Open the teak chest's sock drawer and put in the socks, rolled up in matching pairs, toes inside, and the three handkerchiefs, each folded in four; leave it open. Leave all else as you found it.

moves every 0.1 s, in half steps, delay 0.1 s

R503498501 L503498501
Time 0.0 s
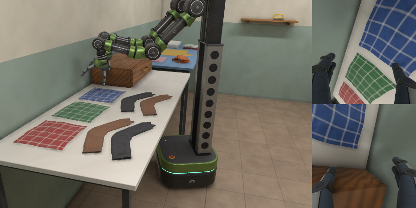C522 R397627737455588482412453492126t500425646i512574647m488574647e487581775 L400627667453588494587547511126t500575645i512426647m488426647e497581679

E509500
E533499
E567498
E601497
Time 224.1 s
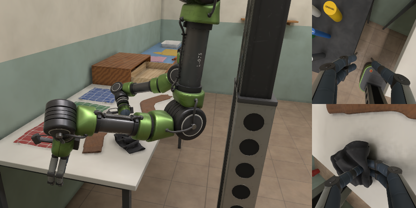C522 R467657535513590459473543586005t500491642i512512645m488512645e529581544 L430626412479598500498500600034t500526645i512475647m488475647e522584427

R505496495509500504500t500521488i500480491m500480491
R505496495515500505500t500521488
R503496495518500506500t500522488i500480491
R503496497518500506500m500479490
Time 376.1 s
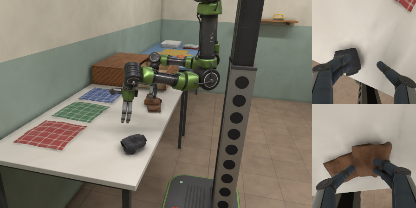C522 R498648647501600508519491598042t500470646i512529647m488528647e585583643 L467629528487599498485500599060t500539646i512462647m488462646e558584540

R502536500498500500500
R502536500
R502526502
hold
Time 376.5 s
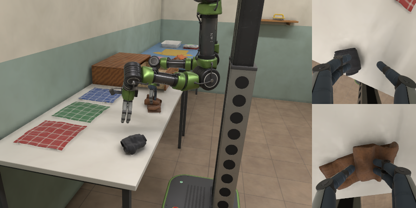C522 R498654646502600509518491598042t500470646i512529647m488528647e584583643 L467629528487599498485500599060t500539646i512462647m488462646e558584540

hold
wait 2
Rt500501500
R503502503502500500500t500507498i500495499m500495499
R503502505504500499500t500504500i500497500m500496500
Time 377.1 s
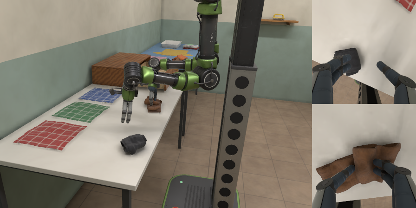C522 R498656647502600509518491598042t500470646i512529647m488529647e584583643 L467629528487599498485500599060t500539646i512462647m488462646e558584540

R504502507506500499500t500509498i500493499m500493499
R501500506506500499500t500519494i500484496m500484496
R501500506506500499500t500530486i500475491m500475491
R501500506506500499500t500527486i500476491m500476490
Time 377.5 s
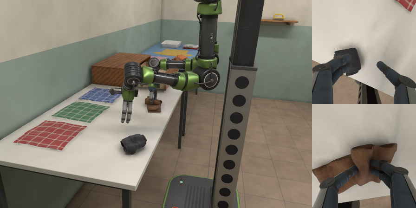C522 R498656648503599512518487598017t500485642i512519645m488519645e584583644 L467629528487599498485500599060t500539646i512462647m488462646e558584540

R503500505t500519491i500482494m500481493
R503500505506500501500
R504498507506500501500
R504500507508500500500t500518491i500483493m500483493
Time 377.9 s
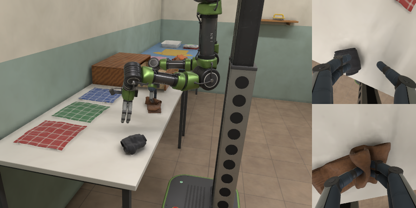C522 R498656649503599515518484597003t500492640i512512643m488511643e583584644 L467629528487599498485500599060t500539646i512462647m488462646e558584540

R504500507506500499500t500519490m500482492
R504500507506500499500i500483493
R504500507506500499500i500482493
R503498505506500499500i500482492
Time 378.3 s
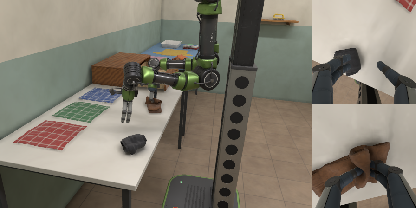C522 R498656650504598519518480596002t500492640i512512644m488511644e584583644 L467629528487599498485500599060t500539646i512462647m488462646e558584540

R503500505506500499500m500481492
R503500505506500499500t500520489
R503500505506500499500i500482492
hold
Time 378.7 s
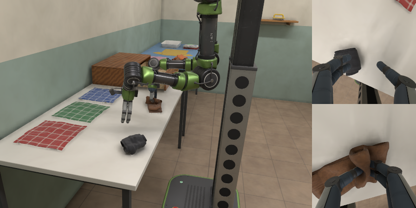C522 R499656651504597523518477596002t500492640i512511644m488511644e584583644 L467629528487599498485500599060t500539646i512462647m488462646e558584540

Rm500481491
hold
hold
R500490502496500501500
R500480502490500502500
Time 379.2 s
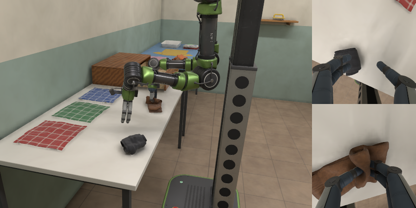C522 R499656651505597524518476595002t500492641i512511644m488511644e584583644 L467629528487599498485500599060t500539646i512462647m488462646e558584540

R499466506484502504500
R502458510479506505500i500481491
R504454518475508506500
R506454527473512508500
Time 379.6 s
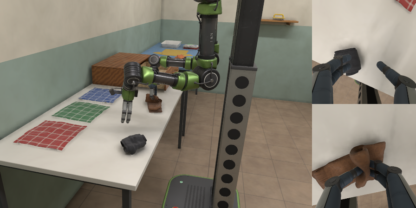C522 R499651652503599515520485597002t500492641i512511644m488511644e584583643 L467629528487599498485500599060t500539646i512462647m488462646e558584540

R508460535471516509500
R509468539473518508500t500521488
R511478541473520508500
R511484541475520508500
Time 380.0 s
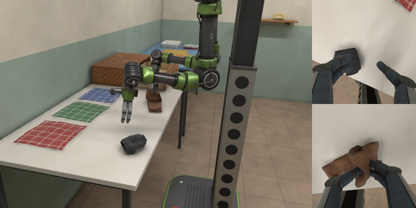C522 R499644657499600498529502596002t500491641i512511644m488511644e584583641 L467629528487599498485500599060t500539646i512462647m488462646e558584540

R514490542477522509500m500481491
R514494544477522509500
R516504545477524509500
R517514547478524511500
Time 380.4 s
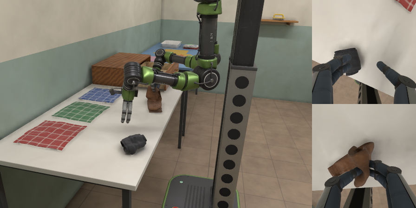C522 R501643664493599485540517590002t500491641i512510644m488511644e583583639 L467629528487599498485500599060t500539646i512462647m488462646e558584540

R519526547480524511500
R519534547482522510500
R518544541485518507500
R516550535491514506500
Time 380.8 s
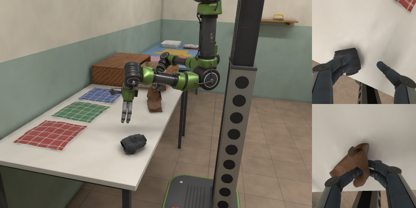C522 R504647672484595475550530581002t500492641i512510644m488510644e580584639 L467629528486599498485500599060t500539646i512462647m488462646e558584540

R512548524495510503500
R508538517498508502500
R506524509
hold
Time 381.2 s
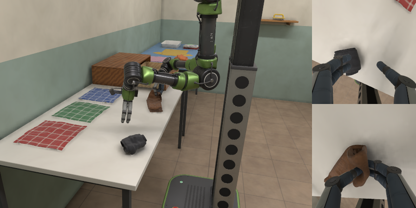C522 R505655676480594472554534577002t500492641i512510644m488510644e578584641 L467629528487599498485500599060t500539646i512462647m488462646e558584540

hold
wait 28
R502498502
R503498503502500500500t500520489i500483492
R503498505503500497500t500519490i500484493m500483492
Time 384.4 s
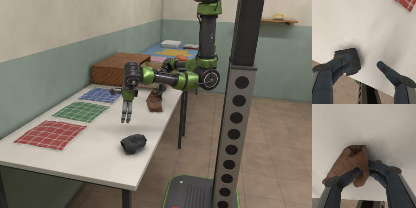C522 R505656677480594473555534577002t500492641i512510644m488510644e578584641 L467629528487599498485500599060t500539646i512462647m488462646e558584540

R505498505505500497500t500518491m500484493
R505498503505500497500t500512495i500489496m500488496
R505498503505500497500t500499501i500501500m500500499
R505498503505500497500t500489504i500507502m500507502
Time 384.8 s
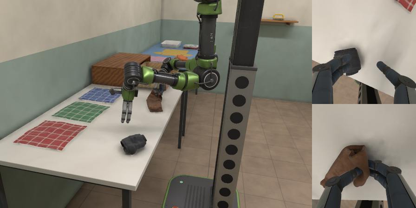C522 R506655677482595475555530578002t500491642i512511645m488511645e578584641 L467629528487599498485500599060t500539646i512462647m488462646e558584540

R505498505505500497500t500488504i500509502m500509502
R505496503507500494500t500485504i500511502m500512502
R503494503507500494500t500491502i500506501m500506501
R502492502509500494500t500494500i500506500m500506500
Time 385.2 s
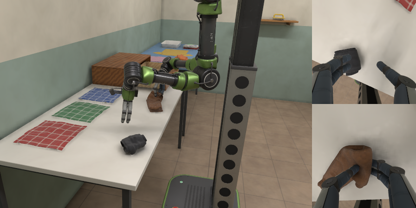C522 R507655678485596479556526579025t500478646i512520647m488520647e578584640 L467629528487599498485500599060t500539646i512462647m488462646e558584540

R504492501509500494500i500503500
R504490501511500493500t500496500i500505500m500505500
R504490501511500493500t500497500
R500484498510500491500t500497500i500503500m500503500
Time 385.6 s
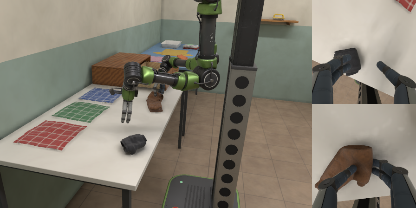C522 R507654679488598484557520580035t500473646i512525647m488525647e579584639 L467629528487599498485500599060t500539646i512462647m488462646e558584540

R496476493510500491500t500498500i500503500m500503500
R493470489512500491500
R495468489513500493500t500498500
R495466489513500493500
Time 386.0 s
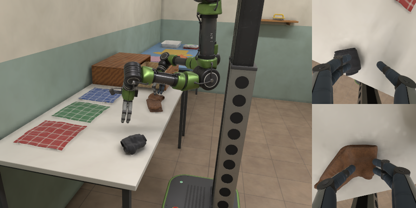C522 R506650678493599491558512581040t500471646i512528647m488528647e581583638 L467629528487599498485500599060t500539646i512462647m488462646e558584540

R495468489513500493500
R496476491509500494500
hold
hold
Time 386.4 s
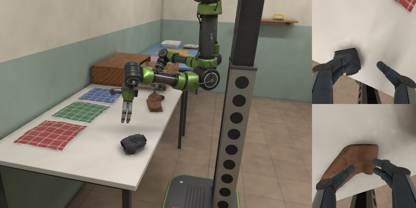C522 R505646676497600497558504581042t500470646i512529647m488529647e583583638 L467629528487599498485500599060t500539646i512462647m488462646e558584540

hold
R497504497502502498500t500501500
R492512494505504497500t500502500i500498500m500498500
R489522488509504494500i500499500m500499500
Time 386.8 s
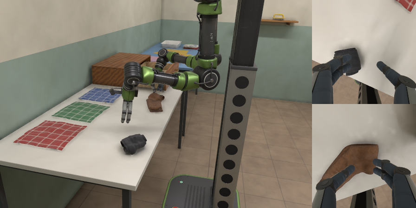C522 R505646676498600498559503581042t500470646i512529647m488529647e583583638 L467629528487599498485500599060t500539646i512462647m488462646e558584540

R489530486512506491500i500498499m500498499
R491538490i500499500
R497542495
R500540498m500501500
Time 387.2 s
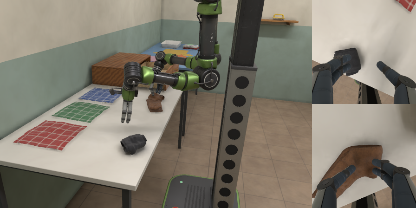C522 R503651674503600503561495579038t500471646i512527647m488526646e583583639 L467629528487599498485500599060t500539646i512462647m488462646e558584540

R502532502502500500500
R502520500
hold
R502502500
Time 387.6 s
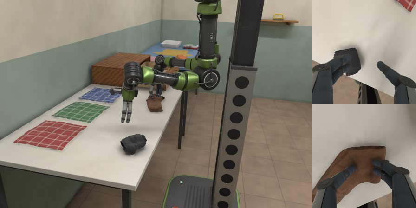C522 R503656674503600504561494579038t500471646i512527647m488527646e583583640 L467629528487599498485500599060t500539646i512462647m488462646e558584540

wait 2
R502498502t500505499i500496499m500498500
R505498503t500515495i500488497m500490498
R505498505t500526490i500480494m500481495
R505500505t500530485i500475491m500475491
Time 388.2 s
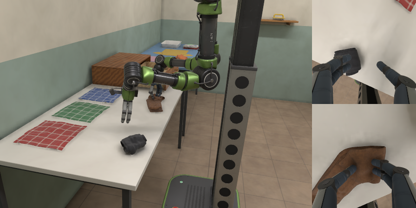C522 R503656675503600504561494579031t500476645i512524646m488525646e583583640 L467629528487599498485500599060t500539646i512462647m488462646e558584540

R505500505t500523488i500479492m500479492
R505498505t500516493i500484494m500484494
R507498505t500514494i500485495m500486495
R507498505t500516493i500485494m500485495
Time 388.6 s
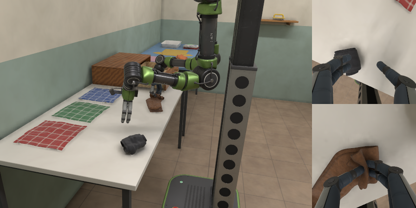C522 R504656675503600504561494579002t500492639i512511643m488512642e583583640 L467629528487599498485500599060t500539646i512462647m488462646e558584540

R507498505498500500500t500518492i500483493m500483494
R505498505497500503500t500518491i500482492m500483493
R506498507t500519490m500482492
R506498507495500505500i500480491
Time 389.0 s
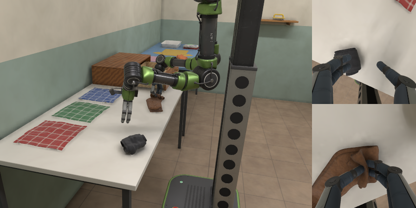C522 R504656676503600504561495579002t500493640i512511644m488512644e583583639 L467629528487599498485500599060t500539646i512462647m488462646e558584540

R505498505495500505500
R505498505495500503500t500520489m500481491
R505498505497500503500
R505498505
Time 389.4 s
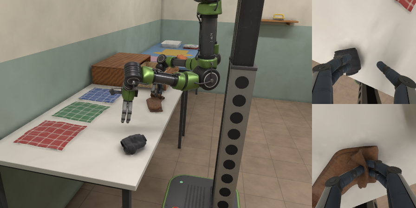C522 R505656677501600501561499579002t500492640i512511644m488512644e582583639 L467629528487599498485500599060t500539646i512462647m488462646e558584540

hold
hold
hold
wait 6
R502494500505500497500
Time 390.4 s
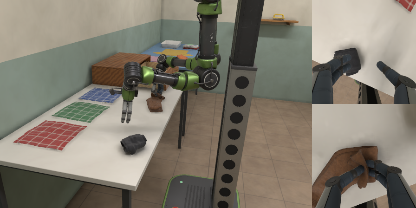C522 R505656678500600500561500579002t500493640i512511644m488512644e582583639 L467629528487599498485500599060t500539646i512462647m488462646e558584540

R502488502509500494500
R502484502512500491500
R504482501512500491500
R504488501510500491500
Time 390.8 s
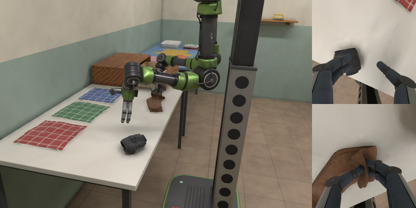C522 R506654678504600505561494579002t500493640i512511644m488512644e583583639 L467629528487599498485500599060t500539646i512462647m488462646e558584540

R502492500
hold
hold
hold
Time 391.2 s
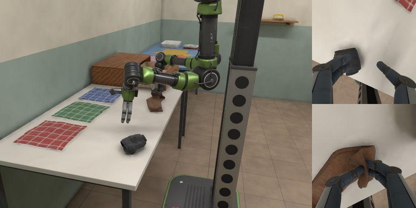C522 R506653678507599509560489579002t500493640i512511645m488512644e583583639 L467629528487599498485500599060t500539646i512462647m488462646e558584540

R502498502502500500500
R504496501505500497500
R505492503510500491500
R505490503514500489500
R505488503518500488500
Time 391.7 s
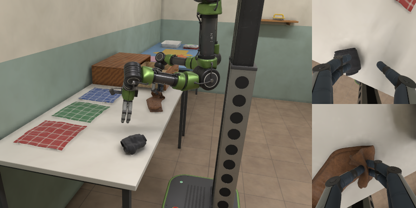C522 R506653679508599511560486579002t500493640i512511645m488512644e583583639 L467629528487599498485500599060t500539646i512462647m488462646e558584540

R505488503519500485500
R505488503519500485500
R505488503521500485500m500480491
R503488503521500485500
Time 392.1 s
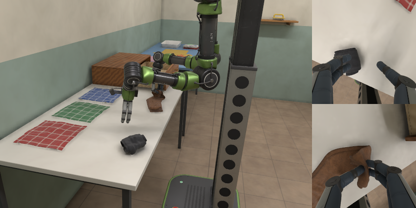C522 R507651679516596521558473577002t500493640i512511645m488512645e583583640 L467629528487599498485500599060t500539646i512462647m488462646e558584540

R502490502521500485500
R502490500521500483500
R502492500521500483500
R502494500521502483500
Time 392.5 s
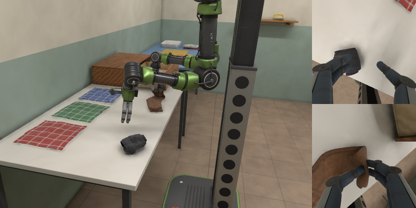C522 R507649680525591533555459572001t500494640i512511645m488513645e583584642 L467629528487599498485500599060t500539646i512462647m488462646e558584540

R502494498521502485500i500479490
R502496498521500485500
R500494498521500485500
R500496498519500485500
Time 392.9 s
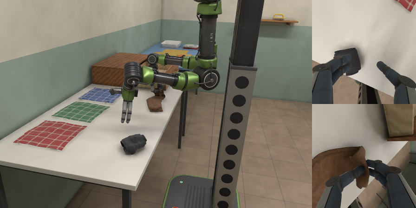C522 R507648680533584544551445566001t500494640i512511645m488513645e580584643 L467629528487599498485500599060t500539646i512462647m488462646e558584540

R500496498519500483500m500479490
R502498498521500483500
R500498498521500483500
R502498498521500485500
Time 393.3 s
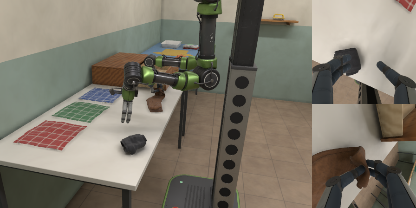C522 R507647680541575553545433559001t500494640i512511645m488513645e577584645 L467629528486599498485500599060t500539646i512462647m488462646e558584540

R502498500521500485500
R502500498521500485500
R500502498521500485500
R499502496521500485500
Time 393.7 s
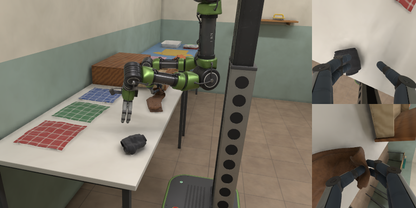C522 R507647680547563561539423550001t500494640i512512645m488513646e573584645 L467629528486599498485500599060t500539646i512462647m488462646e558584540

R497502497521500483500
R499504494519500483500
R497504495519500485500
R496506493521500485500
